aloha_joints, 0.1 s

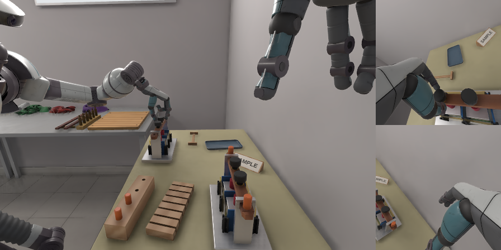R joints 23 110 19 91 105 -64 8, 679 -611 431, 0 0 -100, 100 0 0, 119, tips 21 -14 152, 30 130 154, 6 130 155. L joints 89 50 -52 126 47 -97 63, 675 178 172, -1 -1 -100, -100 -7 1, 20, tips 21 -30 153, 23 -86 155, 9 -54 93. Torso joints 405. Base. Camera 446 -784 461, 35 88 -32, 93 -37 -2
[1.552, 0.878, -0.910, 2.200, 0.821, -1.685, 1.105, 0.17, 0.021, -0.030, 0.153, 0.023, -0.086, 0.155, 0.009, -0.054, 0.093, 0.404, 1.922, 0.332, 1.591, 1.841, -1.123, 0.146, 1.00, 0.021, -0.014, 0.152, 0.030, 0.130, 0.154, 0.006, 0.130, 0.155, 0.405, 0.000, 0.000, 0.000]

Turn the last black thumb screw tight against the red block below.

[1.567, 0.804, -0.934, 2.198, 0.721, -1.897, 1.340, 0.01, 0.021, -0.040, 0.153, 0.024, -0.076, 0.155, 0.009, -0.054, 0.092, 0.407, 1.922, 0.331, 1.594, 1.839, -1.123, 0.148, 1.00, 0.021, -0.014, 0.152, 0.030, 0.130, 0.154, 0.006, 0.130, 0.155, 0.405, 0.000, 0.000, 0.000]
